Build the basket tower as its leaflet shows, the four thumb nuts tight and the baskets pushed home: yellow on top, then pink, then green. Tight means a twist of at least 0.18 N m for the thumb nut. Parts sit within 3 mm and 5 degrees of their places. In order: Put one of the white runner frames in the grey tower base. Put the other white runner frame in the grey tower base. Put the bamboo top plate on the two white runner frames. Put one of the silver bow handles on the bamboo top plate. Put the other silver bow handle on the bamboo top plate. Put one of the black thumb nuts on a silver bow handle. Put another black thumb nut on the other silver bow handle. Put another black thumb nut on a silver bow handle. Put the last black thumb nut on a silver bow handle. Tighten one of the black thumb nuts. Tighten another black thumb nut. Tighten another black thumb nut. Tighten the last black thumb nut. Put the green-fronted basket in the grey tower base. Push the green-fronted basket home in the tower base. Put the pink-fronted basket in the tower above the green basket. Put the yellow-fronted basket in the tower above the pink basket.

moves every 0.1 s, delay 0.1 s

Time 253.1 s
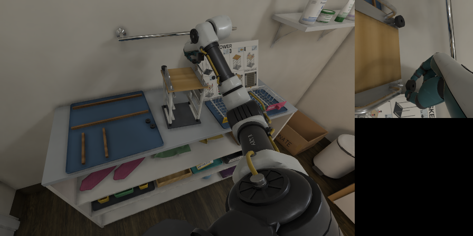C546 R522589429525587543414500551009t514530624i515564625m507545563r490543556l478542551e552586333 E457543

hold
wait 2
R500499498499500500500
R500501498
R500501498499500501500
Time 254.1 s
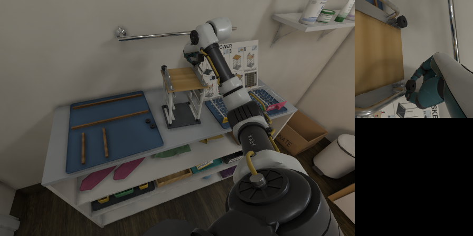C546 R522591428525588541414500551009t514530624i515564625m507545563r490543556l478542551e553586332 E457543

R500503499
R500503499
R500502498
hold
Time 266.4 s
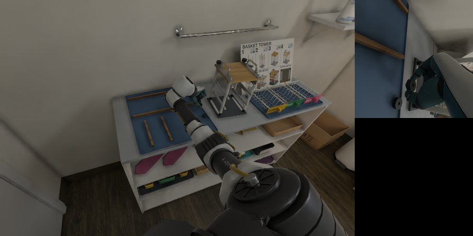C545 R534645417549587491517500598010t515530624i516565625m506545562r489542556l478542551e530611321 E457543

R500471498e498473500
R499474498e498474500
R499476499e498475500
R500479499e498476500
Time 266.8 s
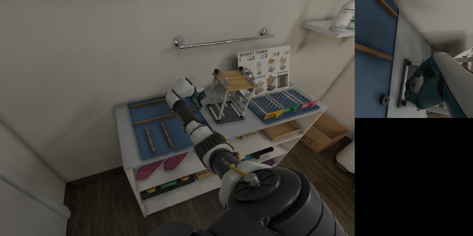C544 R531644419549587491517500598010t516530624i516565625m506545562r489542556l478542551e528611323 E457543

R500478499e499476500
R500479498e499476500
R500478498e499476500
R500479498e499476500
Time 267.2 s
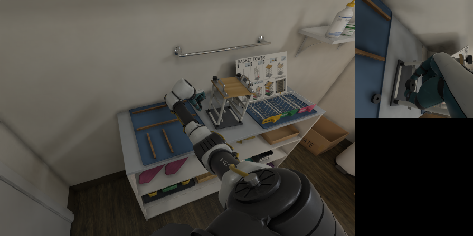C544 R530644421549587491517500598010t516530624i516565625m506545562r489542556l478542551e525610324 E457543

R500478498e499476500
R500478498e499476500
R501477498e499476500
R500477498e499476501
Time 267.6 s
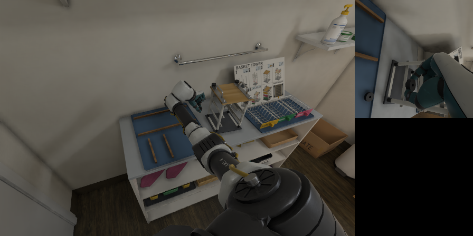C543 R529645422549587491517500598010t516530624i516565625m506545562r489542556l478542551e524610325 E457543

R500480499e499477500
R500486499e498480500
R500492498e499488500
R500497498
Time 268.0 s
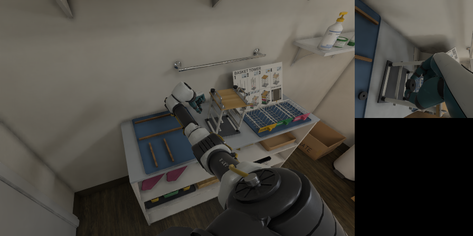C543 R529647422549587491517500598010t516530624i516565625m506545562r489542556l478542551e523609325 E457543

hold
hold
Rt500510497i501490497
hold
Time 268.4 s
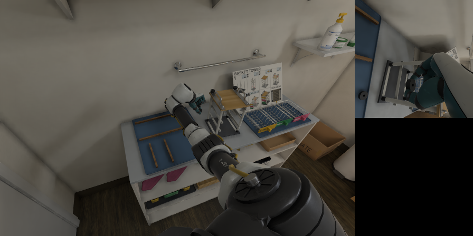C543 R529647422549587491517500598010t516530624i516565625m506545562r489542556l478542551e523609325 E457543

R501495498500501500500
R503491497500502500500
R507483496500504500500
R512474494500507500500
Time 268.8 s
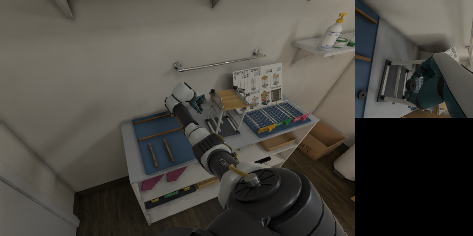C543 R530646422549587490519500598010t515530624i516565625m506545562r489542556l478542551e524609325 E457543

R517466492500510500500
R521461489500512500500
R527459488500514499500
R531463489500514499500
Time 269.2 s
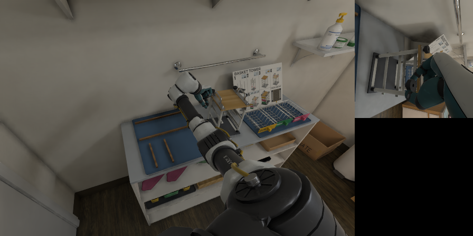C543 R537632419547587484533500594010t515530624i516565625m506545562r489543556l478542551e528606327 E457543

R534472491499513500500
R536484495499511500500
R533496498500509500500
R526506500
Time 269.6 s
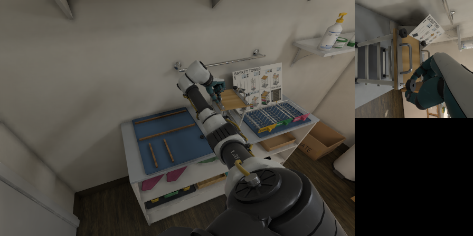C543 R551624416544587475549500587010t515530624i516565625m506545562r489543556l478542551e535601330 E457543

R517510500500503500500
R508510500t503511498
R502506499
hold
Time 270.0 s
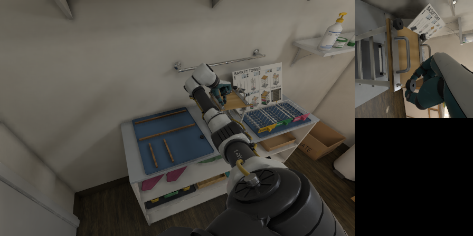C543 R557628416542587473553501585010t515530624i516565625m506545562r489543556l478542551e538600330 E457543

hold
hold
hold
R500499499
R500500498t500511497
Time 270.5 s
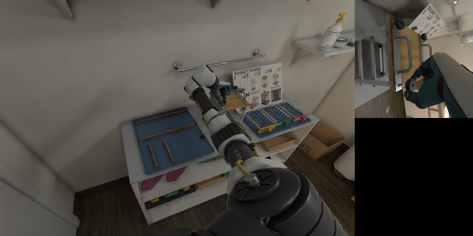C543 R557629416543587473552500585010t516530624i516565625m506545562r489543556l478542551e538601330 E457543

R500501498500500501500
R500501498499500501500
R501502498
R500503498
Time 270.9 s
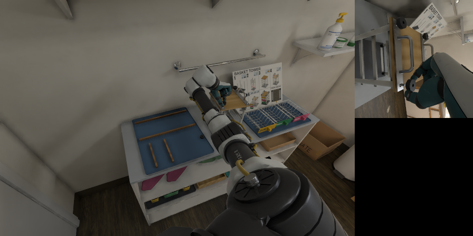C543 R557630416542587473553502585010t515530624i516565625m506545562r489543556l478542551e538601330 E457543

R500504498
R500504498
R500504498
R500503498
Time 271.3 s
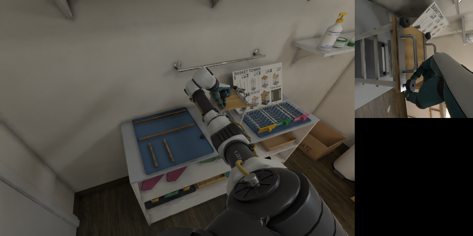C543 R557632416542587473553502585010t515530624i516565625m506545562r489543556l478542551e538601330 E457543

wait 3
Rt501506498i500495499
Rt500501500i500499500
Rt500498500i500502500
Rt500496500i500504500
Rt500496500i500505500
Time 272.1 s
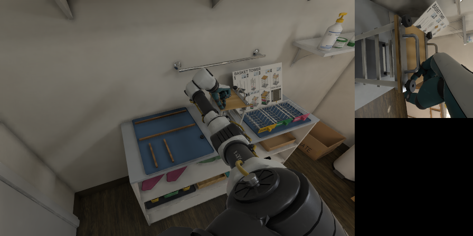C543 R557633416542587473552502585013t515528625i516566625m506545562r489543556l478542551e538602330 E457543

Ri500503500
Rt500496500m500499505r500498503l500500502
Ri500501500m500499506r500498506l501498505
R499496498m500500506r501498506l501497505
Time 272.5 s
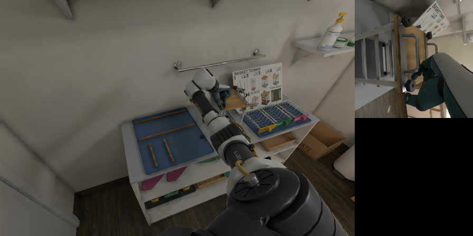C543 R557633416542587473552502585019t515523625i515570625m506544565r490541558l478542552e538602330 E457543

R497493499m500500506r500500503l501498505
R495488501m500500505r500500502l500500503
R492484503m500500502r500500502l500500502
R492482503m500500502l500500502
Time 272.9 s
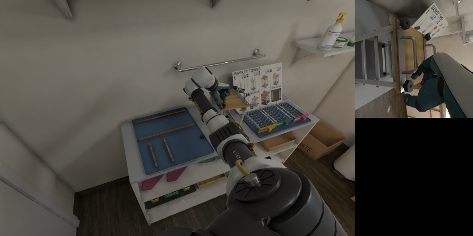C543 R556631417542587473552502585020t515522624i515571625m506544572r490540563l478540558e537601330 E457543

R493485502r500500502
R496489501r500500502
R498493500m500500501
hold
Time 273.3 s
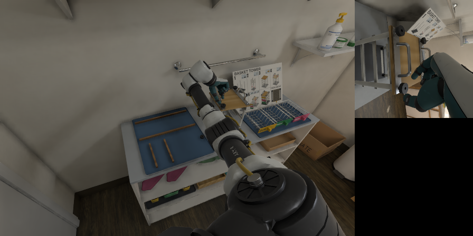C543 R553626419542587473552502585020t515522624i515571625m506544573r490540565l478539559e534598333 E457543

hold
R496495498501498499500t500499500i499502501
R490491498502495498500
R481489498503490497500i500501500
R475491498503486495500
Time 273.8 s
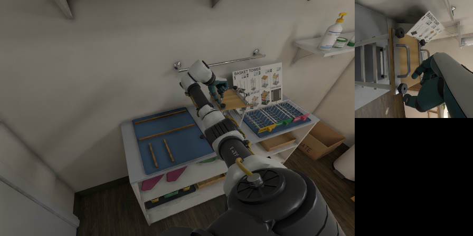C543 R552625419544586475550500587022t515521624i515573626m506544574r490540566l478540559e533599332 E457543

R470499499504482495500
R469510499503479495500
R473524498501479497500
R478535497500480499500
